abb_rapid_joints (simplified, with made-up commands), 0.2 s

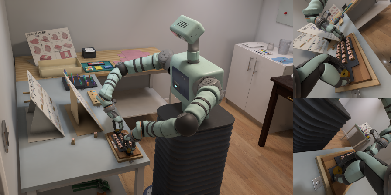R joints 64 48 -70 94 126 -73 -50, 422 -94 48, 0 -1 -100, -44 90 -1, 18, tips 12 24 104, 21 55 105, 5 53 105. L joints 78 60 -98 115 65 -29 29, 418 104 46, 0 0 -100, -42 91 0, 18, tips 13 -23 105, 21 -54 105, 5 -54 105. Torso joints 248. Base. Camera 849 1286 970, -36 -82 -44, -93 37 5
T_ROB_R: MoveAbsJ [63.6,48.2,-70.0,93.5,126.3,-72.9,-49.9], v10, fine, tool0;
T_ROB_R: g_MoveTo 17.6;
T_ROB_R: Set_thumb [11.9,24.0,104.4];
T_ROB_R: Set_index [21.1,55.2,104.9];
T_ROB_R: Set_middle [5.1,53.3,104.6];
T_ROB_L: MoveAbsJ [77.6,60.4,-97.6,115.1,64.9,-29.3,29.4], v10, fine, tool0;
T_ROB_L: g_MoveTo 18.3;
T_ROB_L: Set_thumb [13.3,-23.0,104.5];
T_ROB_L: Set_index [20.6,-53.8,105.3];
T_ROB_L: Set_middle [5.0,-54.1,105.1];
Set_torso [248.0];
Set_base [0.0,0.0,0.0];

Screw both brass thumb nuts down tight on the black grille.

T_ROB_R: MoveAbsJ [61.6,51.4,-69.9,98.7,118.1,-62.8,-39.8], v150, fine, tool0;
T_ROB_R: g_MoveTo 2.9;
T_ROB_R: Set_thumb [15.1,41.0,99.2];
T_ROB_R: Set_index [19.2,46.6,102.4];
T_ROB_R: Set_middle [5.0,47.9,102.6];
T_ROB_L: MoveAbsJ [88.1,57.8,-109.9,110.4,92.3,-18.0,-6.8], v300, fine, tool0;
T_ROB_L: g_MoveTo 3.5;
T_ROB_L: Set_thumb [13.9,-39.4,99.8];
T_ROB_L: Set_index [19.2,-47.4,103.6];
T_ROB_L: Set_middle [5.0,-46.9,102.5];
